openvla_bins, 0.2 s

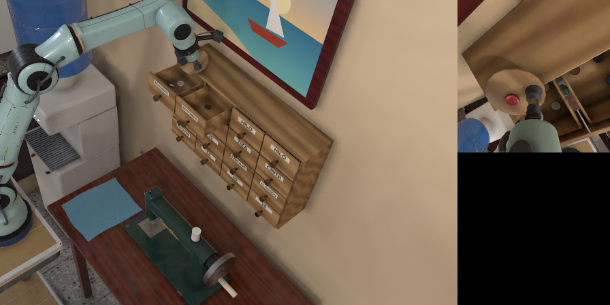R -91 -252 1396, 23 42 88, 38 79 -48, 0. Camera 1567, 13 -66 -74

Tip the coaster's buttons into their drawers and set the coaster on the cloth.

129 127 128 125 125 131 0
